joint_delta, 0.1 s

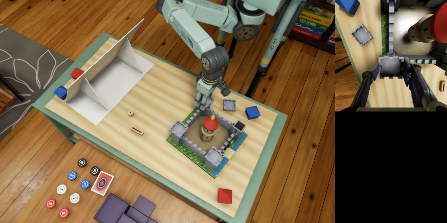R joints 55 110 -74 118 -65 93 -21, 619 59 124, 0 0 -100, 100 -5 0, 53. Torso joints 601. Base. Camera 1125 260 985, -38 -29 -88, -61 79 0

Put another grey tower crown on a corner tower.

R500500500500500500500514
